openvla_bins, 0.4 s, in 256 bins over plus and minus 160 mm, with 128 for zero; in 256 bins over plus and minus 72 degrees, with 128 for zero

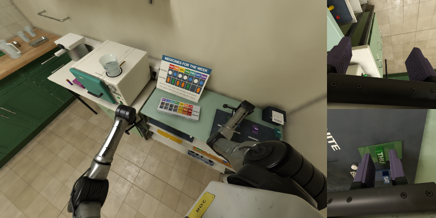R 540 75 863, 0 50 87, 42 -79 45, 27. L -180 107 674, 0 50 87, -74 58 -34, 94. Base. Camera 1714, 0 -50 -87

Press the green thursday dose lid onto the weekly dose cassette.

128 134 137 128 128 128 73 128 128 128 128 128 128 255 128 128 128
